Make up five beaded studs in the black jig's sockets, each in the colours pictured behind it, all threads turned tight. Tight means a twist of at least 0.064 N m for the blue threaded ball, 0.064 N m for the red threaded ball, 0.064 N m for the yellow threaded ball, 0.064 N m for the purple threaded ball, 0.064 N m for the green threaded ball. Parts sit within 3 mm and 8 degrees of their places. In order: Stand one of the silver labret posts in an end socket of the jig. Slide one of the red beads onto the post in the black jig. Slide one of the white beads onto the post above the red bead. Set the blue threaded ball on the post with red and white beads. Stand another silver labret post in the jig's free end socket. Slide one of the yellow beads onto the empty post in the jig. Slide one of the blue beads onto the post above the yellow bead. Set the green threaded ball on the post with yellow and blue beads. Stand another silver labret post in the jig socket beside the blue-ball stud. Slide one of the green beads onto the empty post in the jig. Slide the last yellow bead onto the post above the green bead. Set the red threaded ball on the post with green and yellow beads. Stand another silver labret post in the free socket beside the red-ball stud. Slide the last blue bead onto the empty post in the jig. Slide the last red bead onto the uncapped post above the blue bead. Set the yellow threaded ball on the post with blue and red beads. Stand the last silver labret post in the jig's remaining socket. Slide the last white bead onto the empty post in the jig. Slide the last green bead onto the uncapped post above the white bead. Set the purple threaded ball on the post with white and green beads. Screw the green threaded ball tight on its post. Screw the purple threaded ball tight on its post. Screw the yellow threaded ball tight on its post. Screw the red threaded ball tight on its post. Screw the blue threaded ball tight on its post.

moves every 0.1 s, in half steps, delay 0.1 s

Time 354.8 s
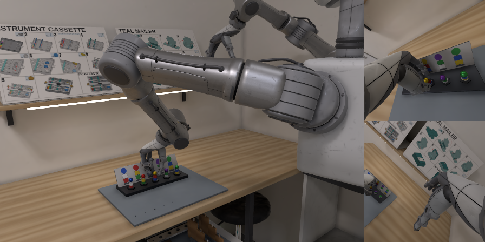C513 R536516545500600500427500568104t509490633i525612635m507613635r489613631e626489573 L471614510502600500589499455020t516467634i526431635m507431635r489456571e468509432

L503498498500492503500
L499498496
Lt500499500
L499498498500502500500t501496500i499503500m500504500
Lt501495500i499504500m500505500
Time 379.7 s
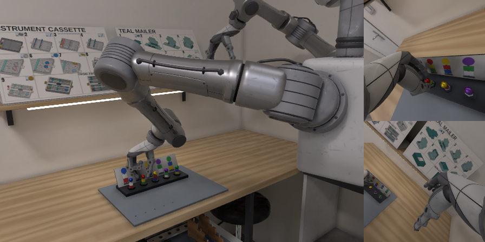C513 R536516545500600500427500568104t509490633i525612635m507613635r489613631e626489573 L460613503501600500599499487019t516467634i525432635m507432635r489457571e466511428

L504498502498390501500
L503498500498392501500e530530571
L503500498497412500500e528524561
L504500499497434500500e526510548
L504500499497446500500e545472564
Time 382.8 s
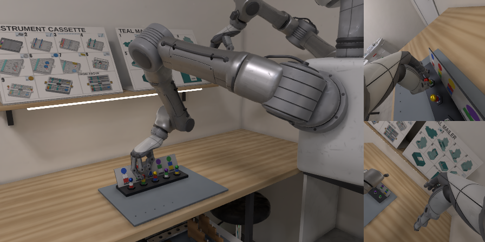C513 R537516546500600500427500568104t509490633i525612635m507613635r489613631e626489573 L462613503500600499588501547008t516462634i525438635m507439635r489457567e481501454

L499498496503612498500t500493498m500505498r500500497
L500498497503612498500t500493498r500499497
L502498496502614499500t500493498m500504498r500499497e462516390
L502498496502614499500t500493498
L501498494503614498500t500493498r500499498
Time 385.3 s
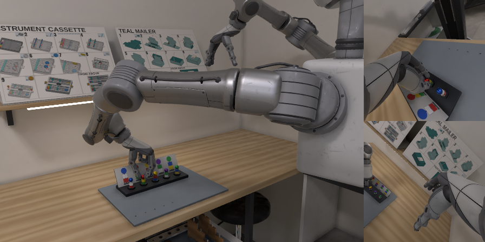C513 R537516545500600500427500568104t509490633i525612635m507613635r489613631e626489573 L461613503500600500401500486008t516463634i526438635m507439635r489453561e466524434

L502498499500462500500t500501500i500498500m500499500
L502498499500430500500t500501500m500499500
L503498498501404502500t500503500i500497500m500497500
L502496496503392500500
L503496498503390500500t500501500
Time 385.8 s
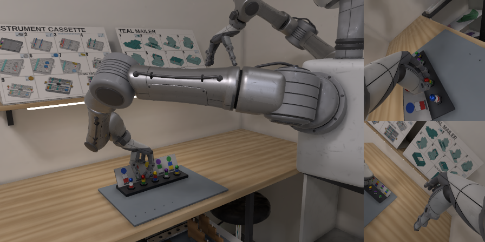C513 R536516545500600500427500568104t509490633i525612635m507613635r489613631e626489573 L461614503500600499425499433014t516465634i526435635m507436635r489453560e463520421

L504496499503390500500t500499500
L506496501501390502500
L504496502501388502500
L502496503501388502500m500499500r500501501e522434553
L502496503501390502500t500501500i500499500m500497500r500502505e518460553
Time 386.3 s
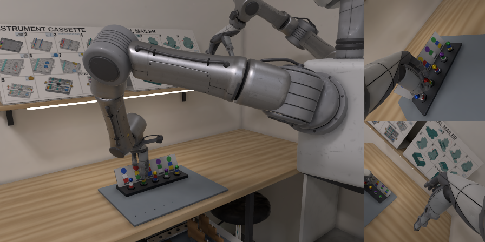C513 R536516545500600500427500568104t509490633i525612635m507613635r489613631e626489573 L461613503501600500517499401015t516465634i526434635m507435635r489453560e464505413

L500498497500390503500i500498500r500503507e509500548
L501500494498390504500r500503507e497540534
L503500493498390504500t500501500r500501506e494562536
L504502495497388502500
L504500499497390502500
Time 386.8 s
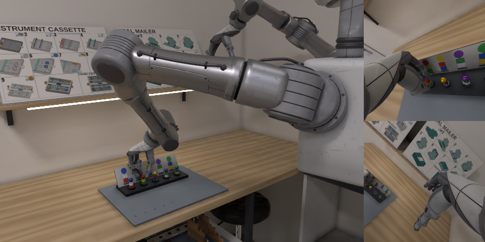C513 R536516545500600500427500568104t509490633i525612635m507613635r489613631e626489573 L461613503501600501593499462018t516466634i526432635m507432635r489457569e465507422

L504498502497390502500r500500501e528520593
L503498500497390502500
L503498500497388502500e533528582
L504498499498394501500i500500501r500500501
L504496499498412501500e529520558
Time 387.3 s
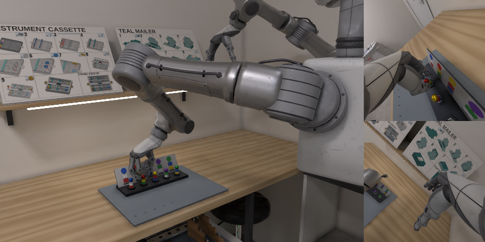C513 R537516545500600500427500568104t509490633i525612635m507613635r489613631e626489573 L461613503500600500581500558019t516467634i526432635m507432635r489456571e471514442

L503500498497430500500e540488565
L503500498497440500500e574442592
L501494502498452501500e580442590
L498488504501474502500
L500494500
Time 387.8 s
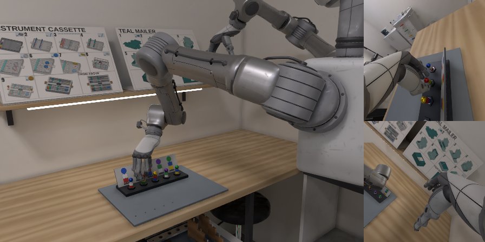C513 R537516546500600500427500568104t509490633i525612635m507613635r489613631e626489573 L461613504500600500537500593019t516467634i526432636m507432635r489456572e484507461

hold
hold
hold
L502496499498502501500i500503500m500501501
L502496499500506503500t500497501i500506500m500504501
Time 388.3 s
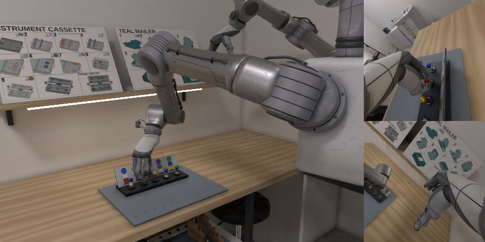C513 R536516545500600500427500568104t509490633i525612635m507613635r489613631e626489573 L461613503500600500536500593019t516467634i526432636m507432635r489456572e486506462

L500498497501506502500i500506500m500505500
L499498496500504500500t501496500i500505499m500506499e506500505
L499498496500504500500t501495500
L502498499500506500500t500496499i499503499r500500499
Lt501492498i499504499m499503499r500500497
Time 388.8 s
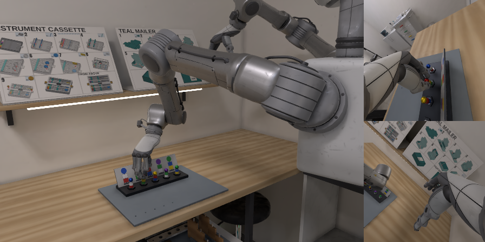C513 R537516545500600500427500568104t509490633i525612635m507613635r489613631e626489573 L461613503499600499541501591009t516463635i526439635m507437635r489456572e487504462

L500500497500510500500t501490497i499505499m499505498
L500500497500544500500t501491497r500500497
L501500494500582500500t500494498m500504498r500500497e482478471
L504500495499600498500t500494498r500500497e449500433
L504502495500602497500t500493498i499505498r500500497e421534401
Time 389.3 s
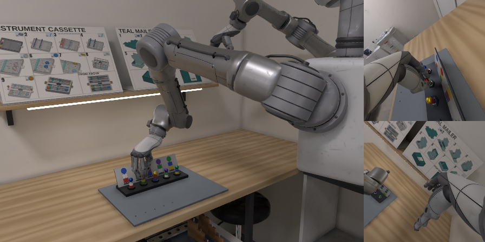C513 R537516546500600500427500568104t509490633i525612635m507613635r489613631e626489573 L461613503499600499574501567006t517462634i526440635m506439635r489456567e485501459

L500500497503602498500t500492497m500504498r500500497e417554385
L499500496504602499500t500491497r500499497
L499500496503602500500t500491498r500499497
L503500498502602499500t500491498e462514404
L503500498500602497500t500491498r500499498e464524396
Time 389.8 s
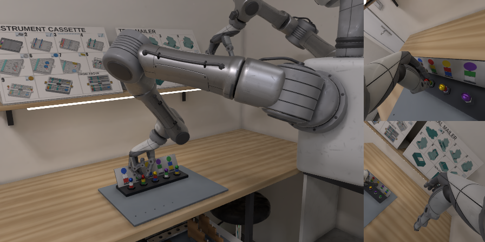C513 R537516545500600500427500568104t509490633i525612635m507613635r489613631e626489573 L461613503499600499598501480005t517461634i526441635m506439635r489455562e469506434

L499500496502602499500t499492498
L498500494502604499500t499493498m500504499r499499499e484506421
L498500494502602499500t499494498m500503499
L499500496500602497500t499495498i499503499r500500501
L499500498500604497500t499495498r500500502
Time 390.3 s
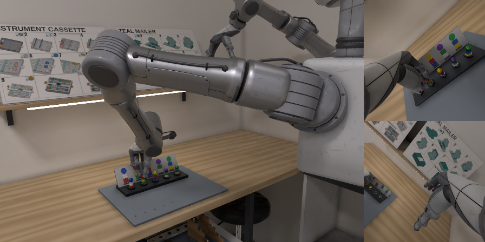C513 R536516545500600500427500568104t509490633i525612635m507613635r489613631e626489573 L462613503499600499542499409005t517461634i526441635m506439635r489454561e463508412

L499500498502604496500t499495498
L498500497500602497500t499494498m500502499e505502538
L499498498502602499500t499494499
L499500498499602498500t498494498m500501500r500501501e498552546
L500500500499602498500t498495499e496576547
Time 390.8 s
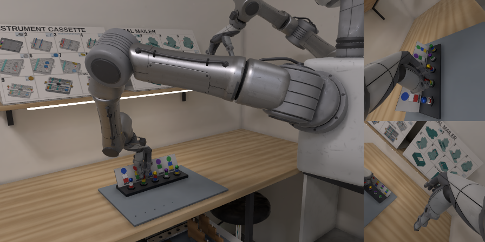C513 R536516545500600500427500568104t509490633i525612635m507613635r489613631e626489573 L461613503499600500451500413005t517461634i525441635m506440634r489454563e464507416

L497502495496594498500t498494498e502578555
L498502497498560497500t498494498i499504499m500502499r500500499
L500502497499524498500t500495499i499503499
hold
hold
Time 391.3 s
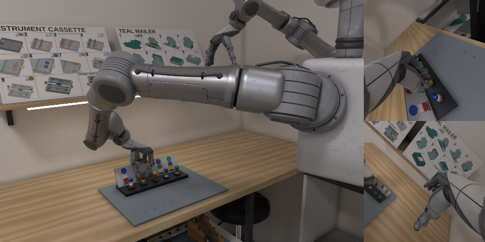C513 R537516545500600500427500568104t509490633i525612635m507613635r489613631e626489573 L461613503500600500412500452004t517460634i525440635m506440635r489455563e464519424

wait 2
L502498499500500500500
Lt500494498i499505499m501503499
Lt500492497i499506498r500499499
Lt500493497
Lt500493498r500499498
L503498498
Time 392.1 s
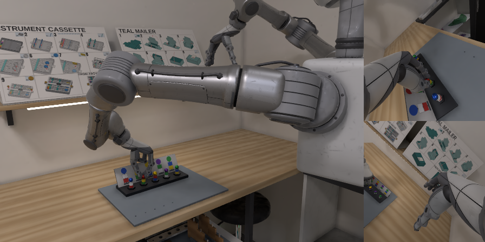C513 R537516545500600500427500568104t509490633i525612635m507613635r489613631e626489573 L461613503500600500412500452003t517460633i526440635m507440635r489454561e464519425

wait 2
L500500497500496500500t500493498i499505498
L500504497500490500500t500497499i500502499m500501499
L500504497500478500500t500501500i499500500m499500500
L500504497498464501500i500499500m500499500
L502506499500440500500t500501500
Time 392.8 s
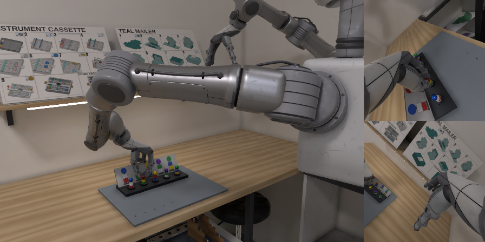C513 R537516545500600500427500568104t509490633i525612635m507613635r489613631e626489573 L461613503500600500417500445005t517460634i526440635m506439635r489454560e463518423

L502506499500416500500t500501500i500498500m501498500
L502504496500406500500t500502500i500497500m500497500
L503500498501404502500t499505500i500493500m500493500r500501502
L504498499501402502500t499507500i500492500m500492500r500501505
L503496500501402502500t499505500i500494500r500501506
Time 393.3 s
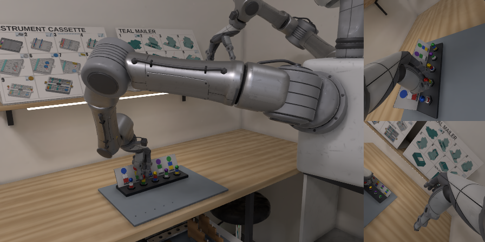C513 R536516545500600500427500568104t509490633i525612635m507613635r489613631e626489573 L461614503500600499474499404012t516464634i526436635m507435635r489454561e462511412

L503496500502402503500t500501500i500498500m500498500r500501506e515458536
L504496502502402503500i500501500m500501500r500501505e510484535
L502500499501402502500r500501505e499518523
L500500497500402503500e491552519
L502502496497402502500e494552533
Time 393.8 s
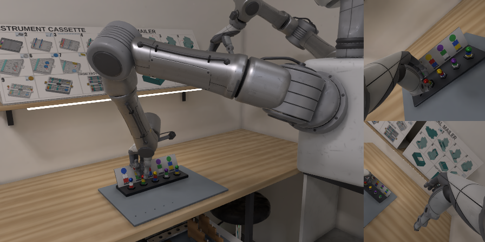C513 R537516545500600500427500568104t509490633i525612635m507613635r489613631e626489573 L461614504501600501559500419021t516468634i526431635m507430635r489456570e465504417

L504500495497410502500
L506498498500442503500
hold
L502498499498496501500
hold
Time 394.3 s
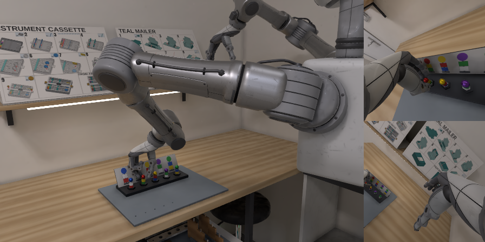C513 R537516546500600500427500568104t509490633i525612635m507613635r489613631e626489573 L462614503500600500595500467021t516468634i526431635m507431635r489456571e465512424

hold
hold
hold
hold
L503498500
hold
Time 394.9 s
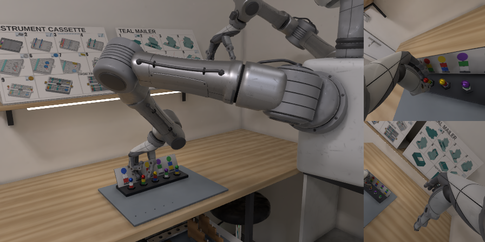C513 R537516545500600500427500568104t509490633i525612635m507613635r489613631e626489573 L462614503500600499595500467021t516468634i526431635m507431635r489456571e465511425

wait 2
L500500497t500498500i500504500m500503500
L499500496502504499500t501496500i500505500m500504500
Li500505500m500504500
L499498496501504502500t501496500i500505500m500504500
L500498497501504502500t501497500i500505500m500504500
